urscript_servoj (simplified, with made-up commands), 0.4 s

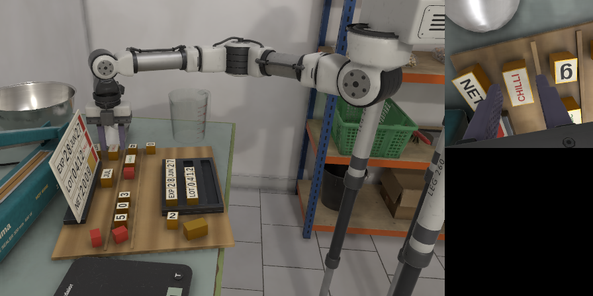R joints 56 86 -87 73 86 -91 -73, 824 -207 47, 0 1 -100, -100 1 0, 38. Torso joints 657. Base. Camera 669 707 521, -14 -87 -47, -99 14 3
servoj([0.9792, 1.4944, -1.5251, 1.2692, 1.4974, -1.5898, -1.2768])
rq_move(167)
set_torso([0.657])
set_base([0.000, 0.000, 0.0000])

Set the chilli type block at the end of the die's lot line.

servoj([0.9805, 1.4927, -1.5497, 1.2692, 1.5022, -1.5658, -1.2830])
rq_move(223)
set_torso([0.656])
